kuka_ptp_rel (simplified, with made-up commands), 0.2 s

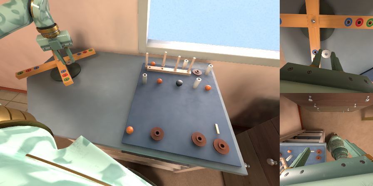R joints 153 73 -113 116 -117 137 -130, 390 -362 257, 0 0 -100, -84 -54 0, 110. L joints 116 94 -96 99 -130 121 17, 386 559 114, 0 -2 -100, 80 -59 1, 29. Torso joints 246. Base. Head 30 52. Camera 171 38 433, 53 31 -79, 50 -87 0

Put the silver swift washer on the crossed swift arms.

R: PTP_REL {A1 -0.03, A2 -0.01, A3 -0.02, A4 -0.05, A5 0.00, A6 -0.03, A7 -0.03}
L: PTP_REL {A1 -1.20, A2 -1.31, A3 2.03, A4 -10.25, A5 -1.82, A6 0.86, A7 -1.99}
L: GRIP(17.5)
